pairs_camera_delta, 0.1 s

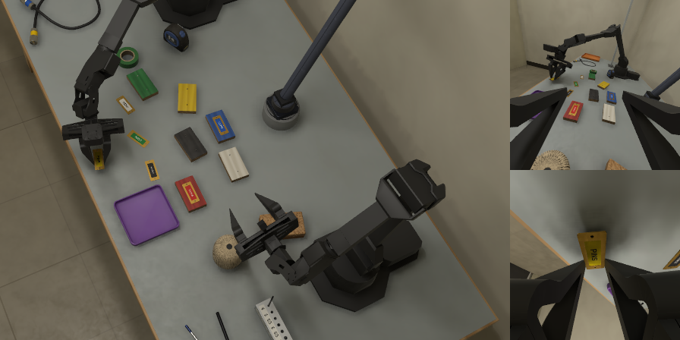R -401 -25 1749, 2 85 52, 97 -14 18, 23. L -21 81 1537, -53 -70 49, 84 -51 18, 66. Camera 1603, 11 -46 -88

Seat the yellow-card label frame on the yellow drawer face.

R: position x=+25 y=-25 z=+0 rotation rx=-0.5 ry=+0.8 rz=+1.1 grip=-2 | L: position x=+0 y=+0 z=+0 rotation rx=+0.0 ry=-0.1 rz=-0.1
